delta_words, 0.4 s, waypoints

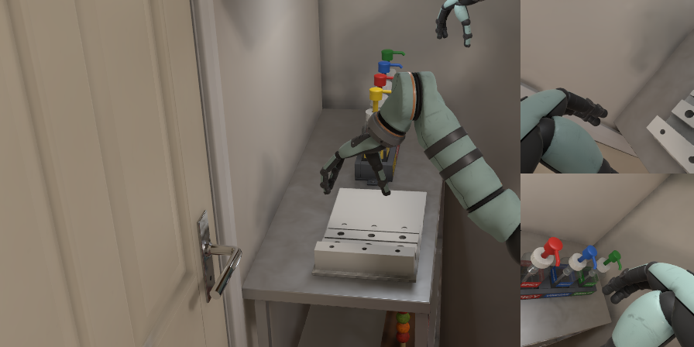R 381 528 1684, 0 100 0, -44 0 90, 70, tips 13 -2 104, 20 80 105, 5 80 105. L 120 638 1225, 0 100 -1, 95 0 -31, 81, tips 13 10 103, 18 -89 104, 3 -89 105. Base. Camera 828, -3 44 90, 100 7 0

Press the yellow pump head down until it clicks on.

done
